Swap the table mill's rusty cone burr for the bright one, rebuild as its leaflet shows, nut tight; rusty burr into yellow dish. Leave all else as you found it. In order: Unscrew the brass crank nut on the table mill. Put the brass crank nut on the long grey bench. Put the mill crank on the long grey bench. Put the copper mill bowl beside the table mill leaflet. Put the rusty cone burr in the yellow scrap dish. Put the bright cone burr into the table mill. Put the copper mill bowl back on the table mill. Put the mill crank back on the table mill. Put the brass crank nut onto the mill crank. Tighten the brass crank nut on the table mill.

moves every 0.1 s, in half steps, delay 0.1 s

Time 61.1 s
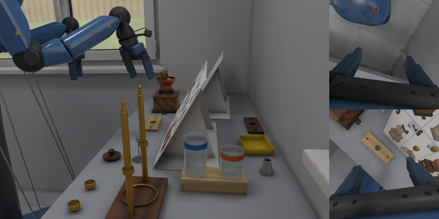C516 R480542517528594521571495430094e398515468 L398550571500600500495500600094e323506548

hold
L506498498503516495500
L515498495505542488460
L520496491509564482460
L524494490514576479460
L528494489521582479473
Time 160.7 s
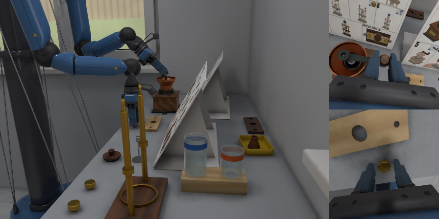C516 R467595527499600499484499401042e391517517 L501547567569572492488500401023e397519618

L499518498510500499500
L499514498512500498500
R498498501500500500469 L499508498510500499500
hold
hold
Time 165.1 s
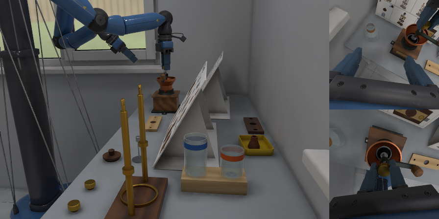C516 R502546589500600500530500404027e433488549 L462534611567571520521508402094e360509645

hold
R500502500
R501504502499500498500
R501508502
R498512501
R500514500
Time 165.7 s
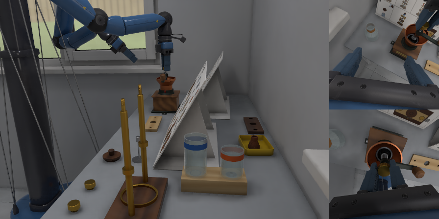C516 R502548589500600499529499404027e433488549 L462534611567571520521508402094e360509645

R500512500
R500512500
hold
hold
hold
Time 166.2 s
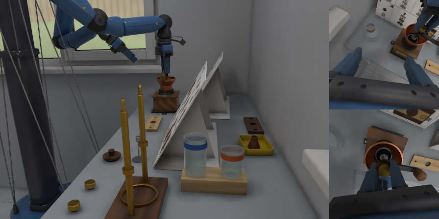C516 R502550589500600499529499404027e433488549 L462534611567571520521508402094e360509645

R503500501500550500500
R503500501502600499500
R503500501502616499500
R501500502500618500500
R501500502500618500500
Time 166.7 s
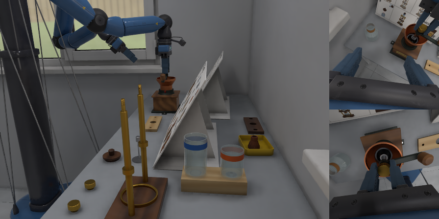C516 R502550589500600499461499408027e433488549 L462534611567571520521508402094e360509645

R501500502502618499500
R501500502500618500500
R501500502500618500500
R499500503499618498500
R499500503500618500500
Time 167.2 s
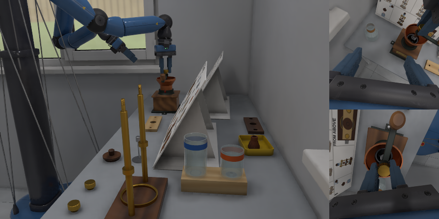C516 R502550588499600500400499496027e433488549 L462534611567571520521508402094e360509645

R499500503500618500500
R499500504500620500500
R499500504500618500500
R499500504500618500500
R499500504500618500500
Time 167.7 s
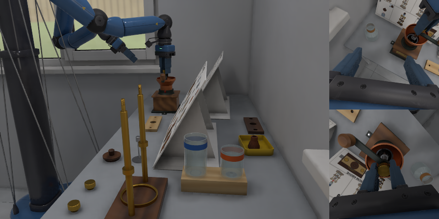C516 R501550589499600500453500588027e433488549 L462534611567571520521508402094e360509645

R501500504500618500500
R501500504500618500500
R502500506500618500500
R502500506500618500500
R502500506500618500500
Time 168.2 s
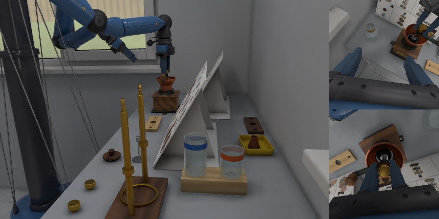C516 R501550589500600501559500581027e432488549 L462534611567571520521508402094e360509645

R503500503500618500500
R503500503500618500500
R503500503500618500500
R503500503500618500510
R503500503500618500508
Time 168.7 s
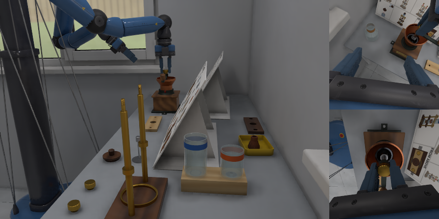C516 R502550589501600500598499482027e432488549 L462534611567571520521508402094e360509645

R503500503500602500500
R501500502500518500500
R500500500501430502500
R497500499501392502500
R499498498500384500500
